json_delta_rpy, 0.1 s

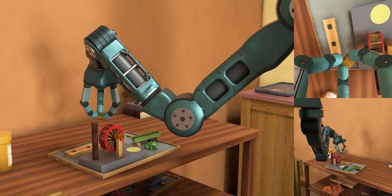R 505 295 134, 27 -6 -96, -89 37 -27, 13, tips 0 -10 148, 16 9 152, -14 8 151. Camera -563 690 412, 87 -44 -21, -45 -89 0

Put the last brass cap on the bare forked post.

{"arm": {"position": {"x": -1.3, "y": 0.7, "z": -1.8}, "rotation": {"roll": -1.4, "pitch": 1.9, "yaw": 2.0}, "grip": 0.00}}
